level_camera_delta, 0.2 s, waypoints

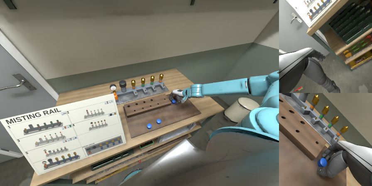R 265 555 458, 0 100 0, -37 0 93, 35, tips 15 22 124, 24 72 126, 7 72 125. L -398 678 -190, 0 100 0, 50 0 -87, 96, tips 15 12 123, 21 -106 124, 4 -106 125. Base. Head -30 46. Camera 1432, 0 71 70, 100 0 0

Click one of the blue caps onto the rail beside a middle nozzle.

R500502500500500500499t500500500i500500500m500500500 B500500500
